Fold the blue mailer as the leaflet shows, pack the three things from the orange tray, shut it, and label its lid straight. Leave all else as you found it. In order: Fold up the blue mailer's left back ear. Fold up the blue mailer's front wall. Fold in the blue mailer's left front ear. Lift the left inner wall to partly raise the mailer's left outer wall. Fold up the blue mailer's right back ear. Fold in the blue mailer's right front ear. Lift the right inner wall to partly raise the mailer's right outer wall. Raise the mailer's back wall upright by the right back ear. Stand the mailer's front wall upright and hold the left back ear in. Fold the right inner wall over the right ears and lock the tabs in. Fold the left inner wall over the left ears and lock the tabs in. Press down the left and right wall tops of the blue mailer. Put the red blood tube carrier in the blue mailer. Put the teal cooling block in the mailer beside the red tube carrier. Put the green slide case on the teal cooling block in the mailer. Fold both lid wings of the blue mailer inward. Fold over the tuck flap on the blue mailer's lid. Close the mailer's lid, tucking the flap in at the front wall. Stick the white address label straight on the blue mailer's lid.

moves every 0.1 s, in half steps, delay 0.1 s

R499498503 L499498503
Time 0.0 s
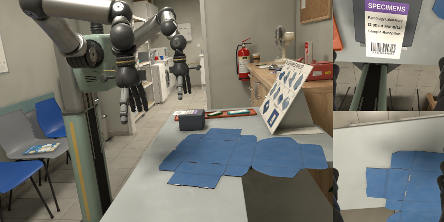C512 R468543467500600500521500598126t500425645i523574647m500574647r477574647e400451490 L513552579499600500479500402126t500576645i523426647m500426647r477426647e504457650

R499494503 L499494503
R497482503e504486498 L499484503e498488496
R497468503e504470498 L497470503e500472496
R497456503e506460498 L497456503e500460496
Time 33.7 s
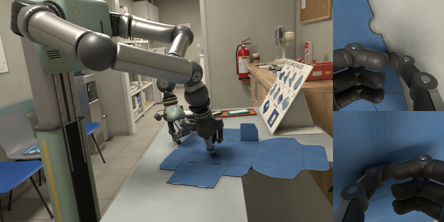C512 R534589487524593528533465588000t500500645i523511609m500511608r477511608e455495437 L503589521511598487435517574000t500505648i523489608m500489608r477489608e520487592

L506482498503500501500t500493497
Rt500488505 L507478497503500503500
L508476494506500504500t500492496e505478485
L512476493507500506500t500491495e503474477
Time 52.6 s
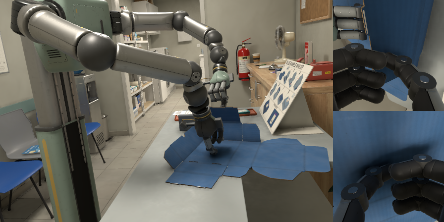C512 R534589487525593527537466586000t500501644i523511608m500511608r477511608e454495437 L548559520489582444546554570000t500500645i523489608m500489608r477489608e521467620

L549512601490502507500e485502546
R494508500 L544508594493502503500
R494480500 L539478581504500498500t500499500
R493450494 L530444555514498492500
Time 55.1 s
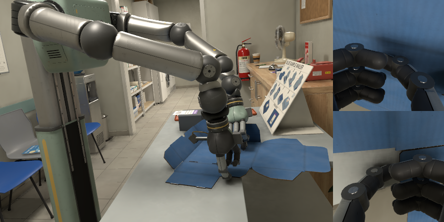C512 R536589438514599508542486590000t500502644i523511608m500511608r477511608e458488437 L560591491504591460548533581000t500495642i523489608m500489608r477489608e517485572

Lt500509505
R500498511t500496503 L494510502t500510505
R503492516 L494514502
R506494519502500499500t500496502 Lt500511506
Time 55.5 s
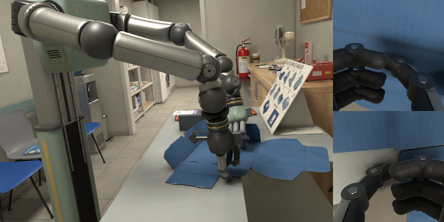C512 R536589439514599508542486590000t500500645i523511608m500511608r477511608e458488437 L559591491504591460548534581000t500496643i523489608m500489608r477489608e517485572

R507498517504500498500t500499500 Lt500512506
R506500515504500498500t500502499 Lt500513507
R505498511504500498500t500503498 Lt500514507
R503498512t500504498 Lt500515507
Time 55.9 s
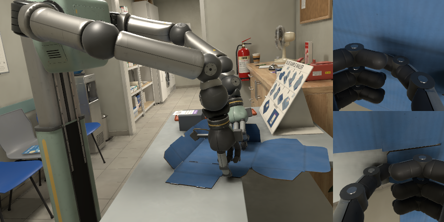C512 R537588442515598510542485589000t500496647i523511608m500511608r477511608e459488438 L559591491504591459548534581000t500496642i523489608m500489608r477489608e517485572

R502496510t500506497 Lt500515507
R501494508 Lt500516507
R501492508t500508496 Lt500516508
R501488508t500509495 Lt500517508
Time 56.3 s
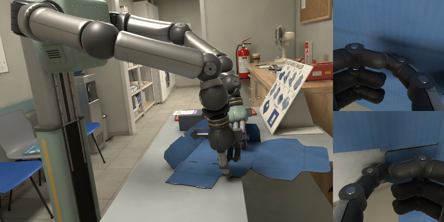C512 R537588442515598511542484589000t500495647i523511608m500511608r477511608e458488438 L559591491504591459548534581000t500497643i523489608m500489608r477489608e517485572

R502486510t500510495
R503484512t500511495e507486501 Lt500517508
R505480513498500501500t500511495 Lt500518508
R507478517494500502500t500512494
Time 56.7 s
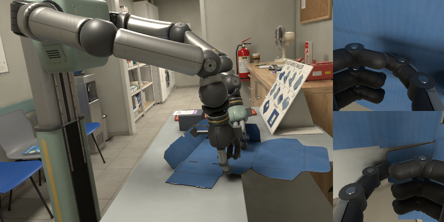C512 R537585442515598510542484589000t500496647i523511608m500511608r477511608e458486436 L559590491504591459548534581000t500498644i523489608m500489608r477489608e517485572

R509478520493500503500t500512494 Lt500519508
R509478522493500503500
R510478524491500504500t500513493 L498518505t500519508
R511480526490500507500t500513493 Lt500520508
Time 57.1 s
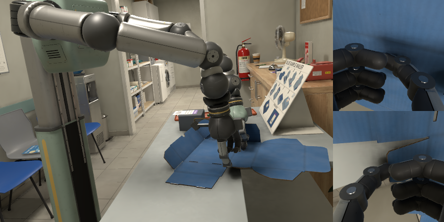C512 R538581443513599504543491590000t500497646i523511608m500511608r477511608e461483438 L559590491504591459549534581000t500498644i523489608m500489608r477489608e517485572

R512482528490500507500t500513493
R512486528491500504500
R510492524493500503500 Lt500521509
R506498519t500511494
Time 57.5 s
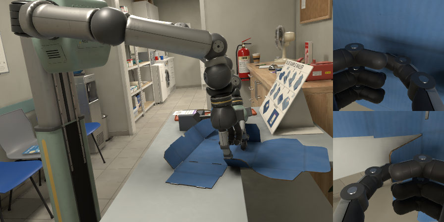C512 R539576446508600496544500590000t500500645i523511608m500511608r477511608e465480444 L559590490504591459549534580000t500499644i523489608m500489608r477489608e517485572

R504500514
R498500501506498498500t500508496
R492500486509498496500 Lt500522508
R483508470511500495500
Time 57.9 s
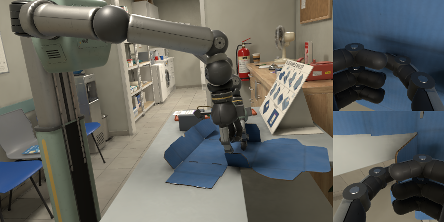C512 R539574447509600496543500590000t500508641i523511608m500511608r477511608e464479442 L559590491503591459549535580000t500498644i523489608m500489608r477489608e517485572

R479516461515500494500t500496502
R480532463515498494500t500492505
R485542469513498495500t500491505
R493542483 Lt500523508
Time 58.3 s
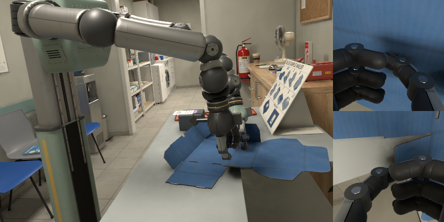C512 R536578440512599505543490590000t500507641i523511608m500511608r477511608e459481435 L559590490503591459549534580000t500499644i523489608m500489608r477489608e517485572

R497536493
R501520502501500497500t500498501
hold
R497500499500500500500
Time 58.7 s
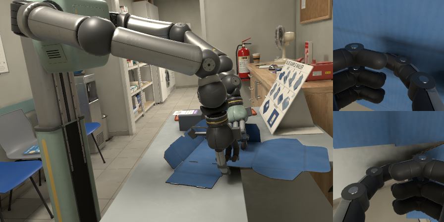C512 R535586438514599508542486590000t500501645i523511608m500511608r477511608e457486435 L559590490503591459549535580000t500499644i523489608m500489608r477489608e517485572

hold
R502500504
R505502513500500494500
R507504523501500487500
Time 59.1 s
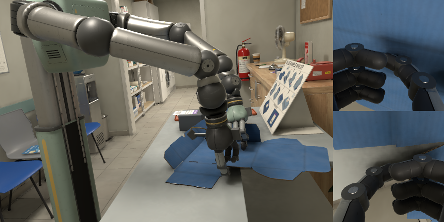C512 R535586438514599508542486590000t500501645i523511608m500511608r477511608e457486435 L559590490503591459549534580000t500499644i523489608m500489608r477489608e517485572

R510504528506498484500
R512504528513496484500
R510488524516494471500
R509470520516492456500
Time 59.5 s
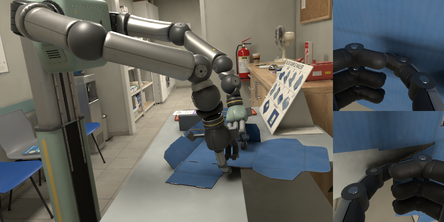C512 R537587443524596513539478590000t500501645i523511608m500511608r477511608e452488430 L559590490503591459549534580000t500499644i523489608m500489608r477489608e517485572

R503466516519490453500
R504472516523486456500
R509476520526486463500
R514478527526486474500e475514493
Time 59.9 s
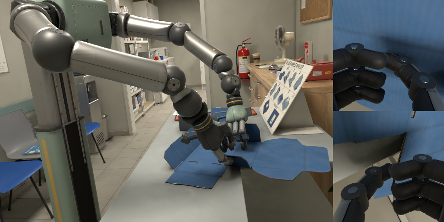C512 R539580448551581529521456587000t500500645i523511608m500511608r477511608e434492418 L559590490504591459549534580000t500500644i523489608m500489608r477489608e517485572

R518480533521488483500
R521484539513492490500
R522492547502500499500t500501499
R524500553489506505500 Lt500521508
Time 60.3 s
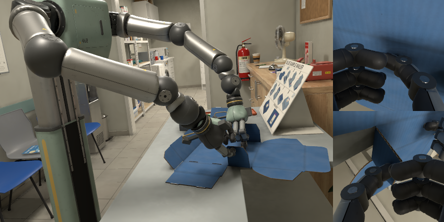C512 R543576456559568544507441581000t500499645i523511608m500511608r477511608e432495418 L559590490503591459549534580000t500500644i523489608m500489608r477489608e517485572

R527510558477512512500
R527518558471516514500t500501499
R523528549472514512500
R516540537477512512500t500501500
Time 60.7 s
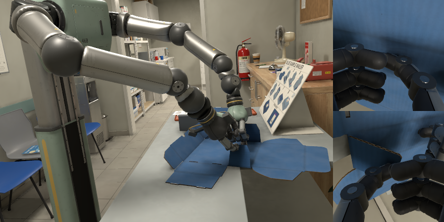C512 R548578466557577530517454587000t500500645i523511608m500511608r477511608e440495423 L559590490503591459549534580000t500500644i523489608m500489608r477489608e517485572

R509540522481510510500
R506532515482510508500
R503524507485508506500
R503516507t500499501
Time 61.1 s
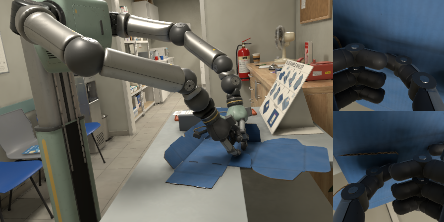C512 R550586471553584513527469591000t500501644i523511608m500511608r477511608e449497432 L559590490503591459548535580000t500499644i523490608m500489608r477489608e517485572

hold
R502506504e512494508
R496480491503498503500t500498501m500499500 Lt500524509m500499500
R488448472510496504500t500497501 Li500496501
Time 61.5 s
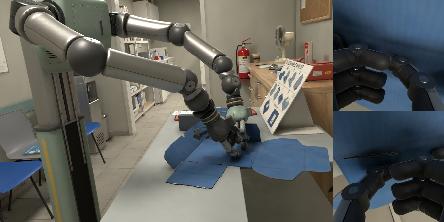C512 R550586471552584511528471591000t500502644i523511608m500512608r477511608e450497433 L559591491504591459548534580000t500498643i523492607m500489608r477489608e517485572

R480434452508498503500 Lt500524509
R473436442503500503500 Li500499500
R472442438495504513500t500500501
R475446441488508523500t500501500
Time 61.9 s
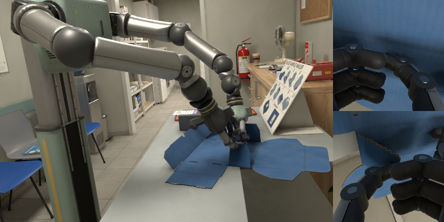C512 R546574462550585516527467590000t500499645i523511608m500511608r477511608e444490424 L559590490504591459549534580000t500499644i523488608m500489608r477489608e517485572

R488464466490506517500
R498488490
hold
R500500500498502501500
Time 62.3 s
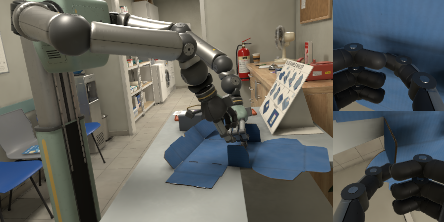C512 R542567454542590509534475591000t500500645i523511608m500511608r477511608e445484422 L559590490503591459549535580000t500500644i523488608m500489608r477489608e517485572

hold
hold
hold
hold
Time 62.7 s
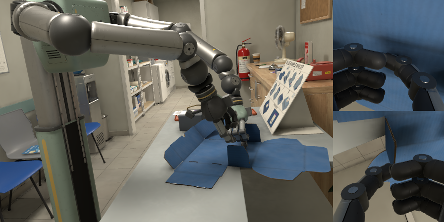C512 R542567454541591508535476591000t500500645i523511608m500511608r477511608e445484423 L559590490503591459549535580000t500500644i523488608m500489608r477489608e517485572

R503502501
R505502502 Lt500522509
R503502503
hold
hold
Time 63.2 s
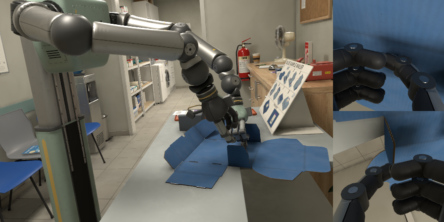C512 R543567454541591508534476591000t500500645i523511608m500511608r477511608e446484423 L559590490503591459549535580000t500499644i523488608m500489608r477489608e517485572

R452508501502500504500 L497498508
R402516500503500507500e441500458 L495478509t500522508
R378516499504500509500 L483466516505500502500t500518506
R380512503504500509500 L462466523504500505500
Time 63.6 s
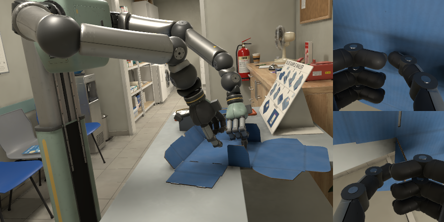C512 R530570454538592509536476590000t500500645i523511608m500511608r477511608e439484418 L559587491503592460548534581006t500513651i523488608m500489608r477489608e518483574

R378516504504500509500 L442474531504500509500t500494498
R381518507502500510500 L428492539505500511500t500486495e511482537
R390522512500500504500 L435508536505500511500t500485494e506494526
R396530520497500497500 L449518528504500509500t500488495
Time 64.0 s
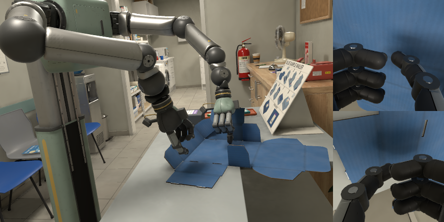C512 R503574455532594511537477590000t500500645i523511608m500511608r477511608e422484410 L546583498497593463546534582004t500510650i523488608m500489608r477489608e521477583

R409538532494500485500 L469526515502500506500t500492496
R424540545491498478500e439522495 L488530507
R458532561490500482500 L497532503
R499518570494500492500 L501530502
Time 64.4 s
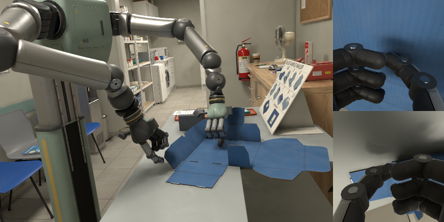C512 R485582462542590506534478591000t500500645i523511608m500511608r477511608e406488407 L540589500494593465545534583000t500501645i523488608m500489608r477489608e521480585

R539498551505500511500 L502520504
R562478519513500531500 L499514503
R573470487514502538500
R573472473510502535500 Lt500507504
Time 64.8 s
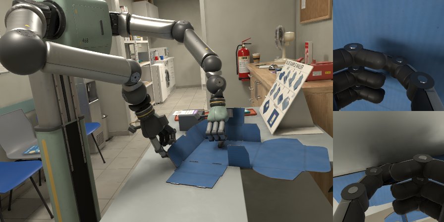C512 R496580470529595511538478590000t500500645i523511608m500511608r477511608e424490412 L541592501494593464545535583000t500493640i523488608m500489608r477489608e520482584

R573478482507502523500 Lt500508505
R567484500 Lt500509506
R557490517503500501500e551494528 Lt500511506
R550492531506500498500t500501499 Lt500512507
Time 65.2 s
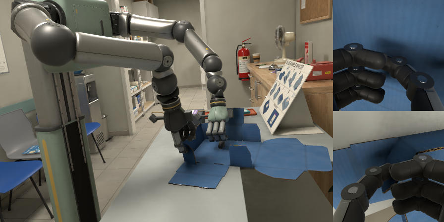C512 R509577468519597515541479589000t500499646i523511608m500511608r477511608e435488417 L541591500494593464545535582000t500493641i523488608m500489608r477489608e520482584

R533496542508500494500 Lt500513507
R517498551510498493500 Lt500514508
R499498555512498493500 Lt500515508
R488498553512498493500 Lt500516508
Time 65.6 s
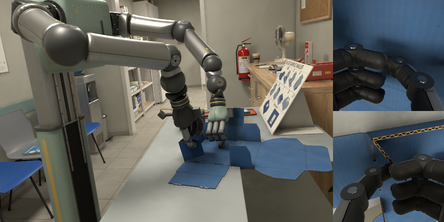C512 R515576479523595522538470587000t500500645i523511608m500511608r477511608e441490422 L541591500494593464545535582000t500495642i523488608m500489608r477489608e521482584

R479502543511500495500t500501499 Lt500518508
R476506536509500496500 Lt500519509
R479506526 Lt500519509
R483504516t500501500 Lt500520509
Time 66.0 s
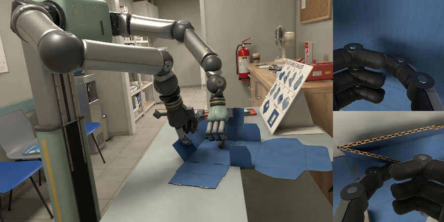C512 R511577487525593528537464585000t500500644i523511608m500511608r477511608e438493421 L541591499494593464545535582000t500496643i523488608m500489608r477489608e521482584

R504494490492500506500 Lt500520509
R522482460482502510500 Lt500521509
R520478439483502507500 Lt500521509
R502482432491500504500e493470483 Lt500522509
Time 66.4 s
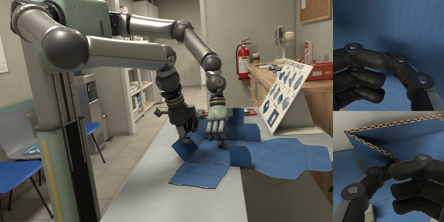C512 R513575482522595521539472588000t500501644i523511608m500511608r477511608e441491422 L541590499494593463545535582000t500497644i523488608m500489608r477489608e521482584

R478486431t500499501 Lt500523509
R464488439
R472494464 Lt500524509
hold
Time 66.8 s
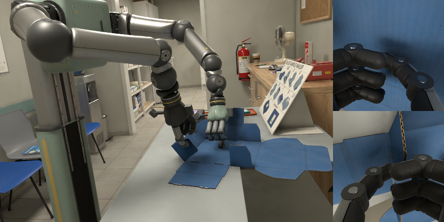C512 R507573468521596519539474588000t500500645i523511608m500511608r477511608e434486416 L540590499494593463545535582000t500497644i523488608m500489608r477489608e521482584

Lt500525508
hold
Lt500526508
R500498504
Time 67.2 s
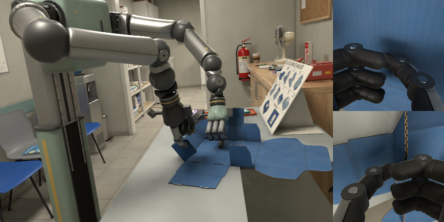C512 R507573467521596519539474588000t500500645i523511608m500511608r477511608e433486415 L540590499494593463545536582000t500498644i523488608m500489608r477489608e521482584

R504492531503498497500 L498518512504498500500
R509486563506498493500 L498518512504496500500t500525509
R510484580506496493500
R505484583508496492500 L499520513502498499500
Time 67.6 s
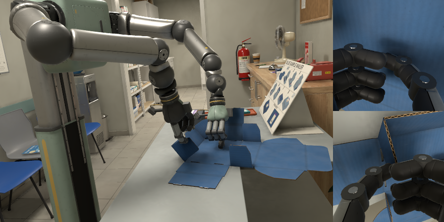C512 R508571476524595522537471588000t500500646i523511608m500511608r477511608e434487416 L540590499494593464544535583000t500500644i523488608m500489608r477489608e521482584

R478492572
R449508559503498497500t500501499e494512502 Lt500525509
R443530544t500500499
R451548534
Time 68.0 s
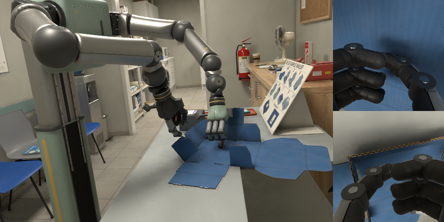C512 R502571491526593525534467588000t500500645i523511608m500511608r477511608e436490418 L540590499494593463543536583000t500499644i523488608m500489608r477489608e521482584

R484552518
R518544501
R539516490
R547488487
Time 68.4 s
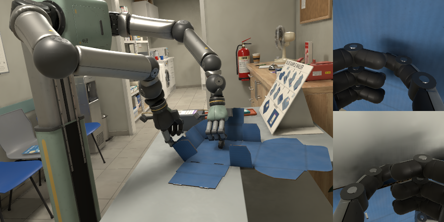C512 R500581493526593525534467588000t500500645i523511608m500511608r477511608e434496420 L540590499494593463543536583000t500499644i523488608m500489608r477489608e521482584

R540480487t500500501
R533486490
R529490492
R527490493t500501500
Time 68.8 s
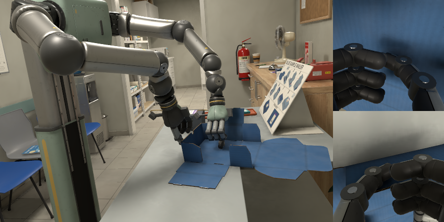C512 R509578490526593525534466588000t500499646i523511608m500511608r477511608e438494421 L540590499494593463543536583000t500500644i523488608m500489608r477489608e521482584

R524494494
R517496493t500502499
R483500496t500503499
R449504498t500503498 Lt500523508
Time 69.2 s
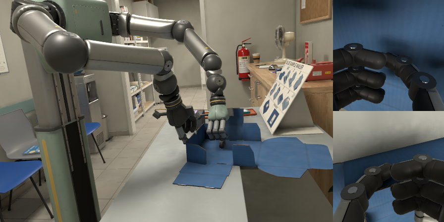C512 R511577489526593525534466588000t500499646i523511608m500511608r477511608e440493422 L541590499495593463543535583000t500500645i523488608m500489608r477489608e521482585

R452504499 L491520510504500500500
R478502500t500500499
Rt500499500
Lt500522508
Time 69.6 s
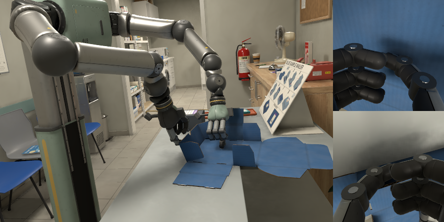C512 R504578488527593525534466588000t500501644i523511608m500511608r477511608e434494419 L541590499495593463543535583000t500501645i523488608m500489608r477489608e521481585

hold
R500494500e506490500 Lt500521508
R501462491498498501500
R503426477494496502500
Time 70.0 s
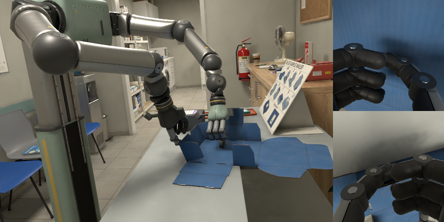C512 R504577488526593525534467588000t500500645i523511608m500511608r477511608e435493419 L541590499495593463543535583000t500500645i523488608m500489608r477489608e521481585

R509428444493496503500t500500501
R513452412493498505500
R516474393493500505500 Lt500520508
R518488388493500503500
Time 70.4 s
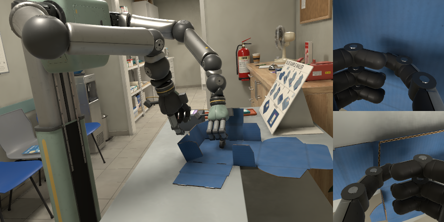C512 R506564473524595521533472590000t500500645i523511608m500511608r477511608e433484415 L541590499495593463543535583000t500500645i523488608m500489608r477489608e521481585

R517504386491500504500 Lt500520507
R517518391490502502500e491488493
R513536401490502502500e497494497
R510550407487502501500 Lt500519507
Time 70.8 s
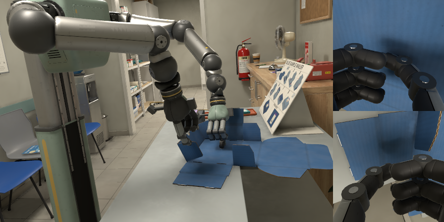C512 R510566449522596515534478591000t500500646i523511608m500511608r477511608e428480412 L541590499495593463543535583000t500500644i523488608m500489608r477489608e521481585

R509558414487502501500 L491520510
R509562424489502500500
R506568448491500499500
R503568475
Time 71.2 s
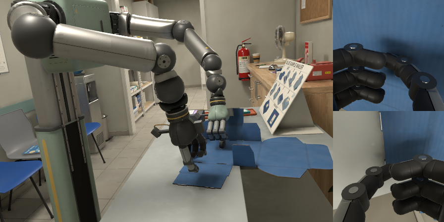C512 R512579430521597508535485592000t500500646i523511608m500511608r477511608e429483412 L541590499495593464543535583000t500500644i523488608m500489608r477489608e521481585

R499556492 Lt500519508
R500534500
R502514504
hold
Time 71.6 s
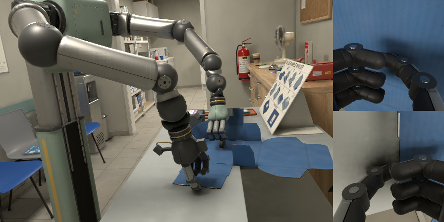C512 R513589428522597506535486593000t500502644i523511608m500511608r477511608e430488414 L541590499496593463543535583000t500500644i523488608m500489608r477489608e521481585

R498506505t500497501 Lt500518508
hold
Rt500496502
R500500511t500496502
R503494518t500495502
